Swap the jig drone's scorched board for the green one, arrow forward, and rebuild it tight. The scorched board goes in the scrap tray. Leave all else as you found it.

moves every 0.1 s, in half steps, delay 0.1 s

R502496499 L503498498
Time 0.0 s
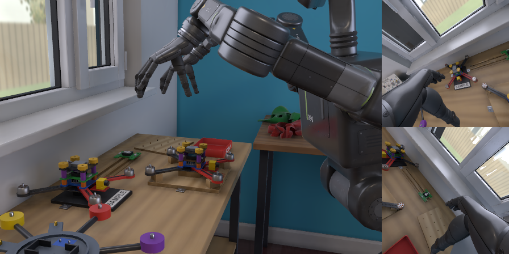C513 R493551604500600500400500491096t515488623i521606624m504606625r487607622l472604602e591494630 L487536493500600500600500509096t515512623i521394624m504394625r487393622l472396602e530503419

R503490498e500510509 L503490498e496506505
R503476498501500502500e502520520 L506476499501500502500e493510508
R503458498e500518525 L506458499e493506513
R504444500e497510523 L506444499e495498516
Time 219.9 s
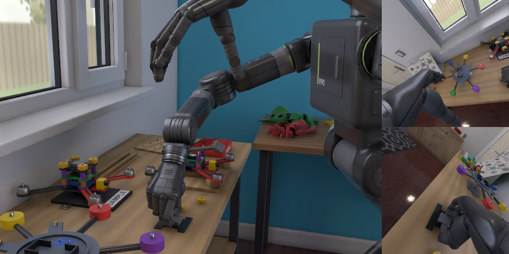C513 R494607460500600500474500404011t518528606i518565608m506544569r490540561l480539555e524541556 L507514397501600500600499509096t515512623i521394624m504394625r487393622l472396602e591505367

Rm500500497r500501497l500500498
R501488502
R501470502t500507497m500500497l500501498
R502440503m500501498r499501498
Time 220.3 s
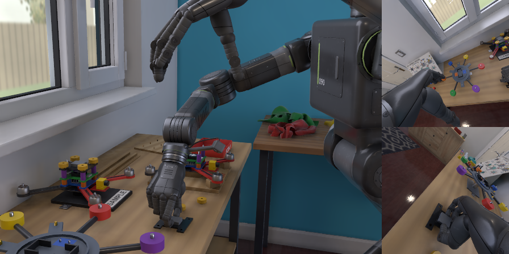C513 R494606460500600500474500404011t518528607i517564608m506544565r490541558l479539553e523540556 L507514396501600500600499509096t515512623i521394624m504394625r487393622l472396602e591505367

R503412510
R505396529e481444540
R508400555m500501499r500502499l500501499e487444562
R512420585500500500500e497454589
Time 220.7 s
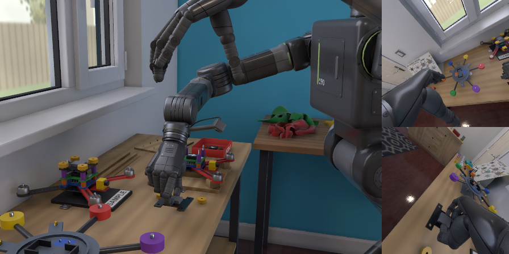C513 R494592462500600500474500404012t518528607i517564608m506545563r490541556l479540552e521533560 L507514396501600500600499509096t515512623i521394624m504394625r487393622l472396602e591505367

R516442613e511468609
R518462630e523478622
R519474639e537482626
R520480640e549482624
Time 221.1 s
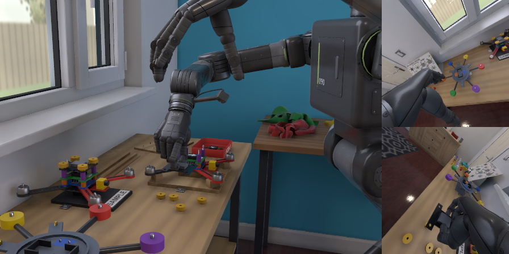C513 R497579486499600500473500404012t518528607i517564608m506545563r490543556l478541551e525525588 L507514397501600500600499509096t515512623i521394624m504394625r487393622l472396602e591505367

R520480640e561480620
R520482640
R521484638502498499500
R517490628
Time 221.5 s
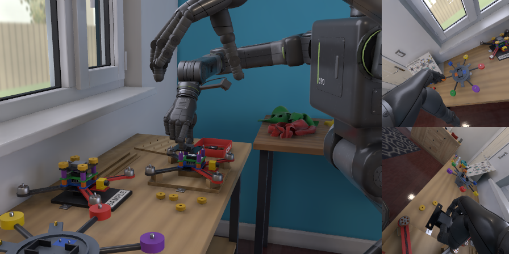C513 R501575513499600500473500404012t518528607i517564608m506545563r490543556l478541551e538522611 L507514397501600500600499509096t515512623i521394624m504394625r487393622l472396602e591505367

R514498614
R513510592
R510524566
R507530540
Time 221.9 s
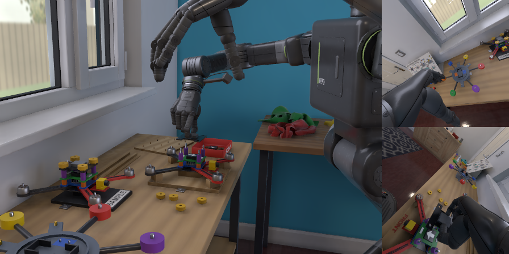C513 R504575534500600500474500403012t518528607i517564608m506545563r490543556l478541551e551521623 L507514397501600500600499509096t515512623i521394624m504394625r487393622l472396602e591505367

R502528520
R501518506
R499510503
R500504500
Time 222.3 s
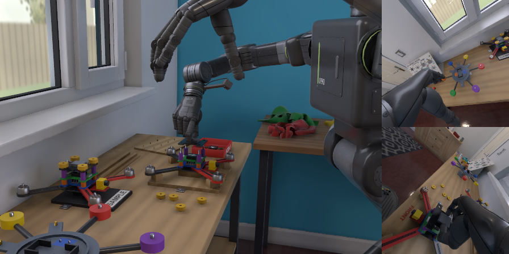C513 R504580538500600500474500403012t518528607i517564608m506545563r490543556l478541551e553522624 L507514397501600500600499509096t515512623i521394624m504394625r487393622l472396602e591505367

hold
hold
hold
R500498500500496500500
R500500500500492500500
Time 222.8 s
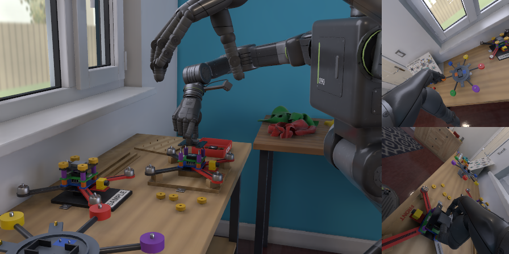C513 R504581537500600501474501403012t518528607i517564608m506545563r490543556l478541551e552522624 L507514397501600500600499509096t515512623i521394624m504394625r487393622l472396602e591505367

R498502501
R498506501
R500508500
R502510499
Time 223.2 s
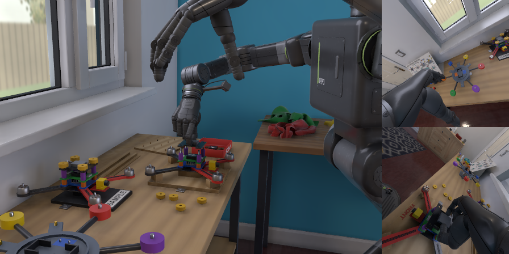C513 R504582537500600501478501403012t518528607i517564608m506545563r490543556l478541551e552523623 L507514397501600500600499509096t515512623i521394624m504394625r487393622l472396602e591505367

R503508501e497496499
R501508502
R501508502
R500510500
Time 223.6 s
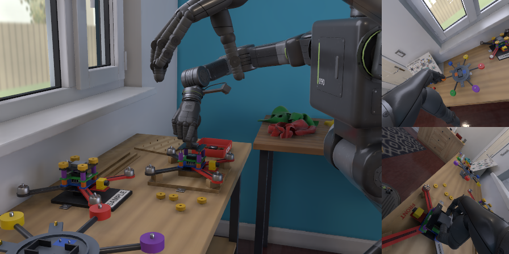C513 R504584537500600501477501403012t518528607i517564608m506545563r490543556l478541551e552523623 L507514397501600500600499509096t515512623i521394624m504394625r487393622l472396602e591505367

R500510500
R501508502
R501506502
hold
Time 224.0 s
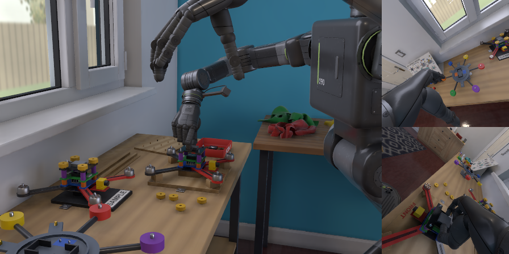C513 R504586537500600501478501403012t518528607i517564608m506545563r490543556l478541551e551523623 L507514397501600500600499509096t515512623i521394624m504394625r487393622l472396602e591505367

hold
hold
R501498502500496500500t499506497i502492496
Rt500502499i501497499
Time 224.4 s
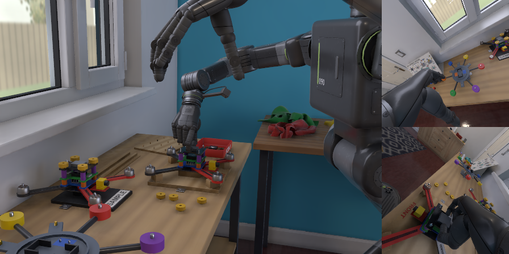C513 R504586537500600501478501402012t518528607i518564608m506545563r490543556l478541551e551523623 L507514397501600500600499509096t515512623i521394624m504394625r487393622l472396602e591505367

Rt500499500i500501500
R500496500498502501500
R500476500t500498500i500502500
R503456501t500497500i500502500
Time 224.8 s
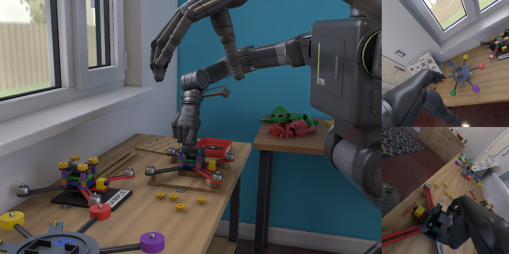C513 R504585537500600500478500402014t518526607i518566609m506545563r490543556l478541551e552523623 L507514397501600500600499509096t515512623i521394624m504394625r487393622l472396602e591505367

R503448501t499495500i499505500m500500501
R503458501t499495500i499506500m500499505r500499502l501498502
R500474500i499505499m500499506r500498506l500498505
R501490502m500500506r500499504l500499504
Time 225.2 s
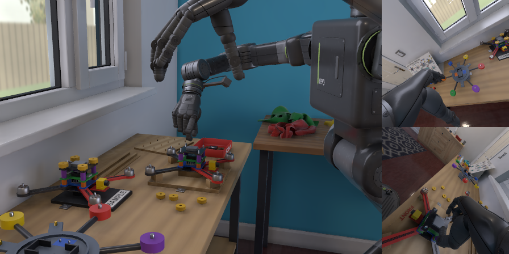C513 R504577537499600500478500402023t517521607i517572608m506544567r490542558l478539553e552521624 L507514397501600500600499509096t515512623i521394624m504394625r487393622l472396602e591505367

Rm500500506r500497504l500500503
Rm500499505r500499505l500501503
hold
Rt500500501i500501502r500500502
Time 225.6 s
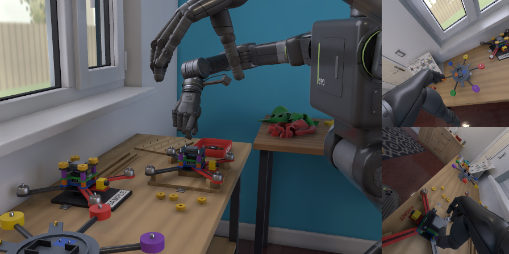C513 R504577537499600500478500402023t517520607i516573608m506544573r490540564l478540557e552520624 L507514397501600500600499509096t515512623i521394624m504394625r487393622l472396602e591505367

Rt500495508i498507510r500500501
Rt501485515i498519516l501500501
Rt501474515i499525513m500500501
Rt499474507i501519505r500500501
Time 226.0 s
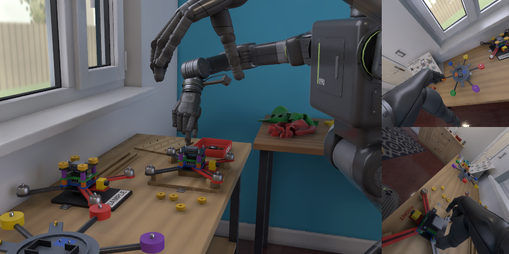C513 R504577537500600500478500402049t518505623i514595625m506543574r490540565l479540558e552520624 L507514397501600500600499509096t515512623i521394624m504394625r487393622l472396602e591505367

Rt498485501i501511499l500499501
Rt498493499
hold
hold
hold
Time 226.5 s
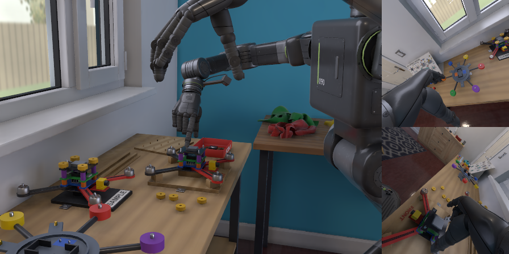C513 R504577537500600500478500402071t516488623i515605624m506543575r490540566l478539559e552520624 L507514397501600500600499509096t515512623i521394624m504394625r487393622l472396602e591505367

hold
R494488490t499508502i500491502
R487480473500502500500t499514502i500486502
R474482441t500515501i500485501
R462494416t500510500i500489500e431504438
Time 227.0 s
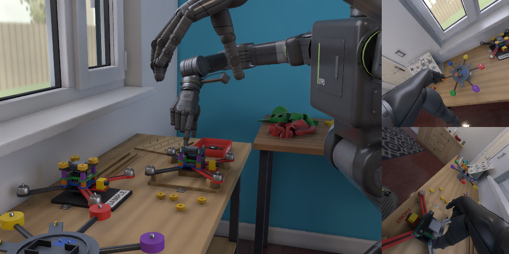C513 R501575532500600500477500403051t515501625i515591626m506543575r490540566l478539559e547521620 L507514397500600500600499509096t515512623i521394624m504394625r487393622l472396602e591505367

R452508394500502500500t500508499i500489500e419510417
R448520387t500510500i500489500e421516405
R449534386500502500500t500511500i500489500e428522398
R453544396t500511500i500495500
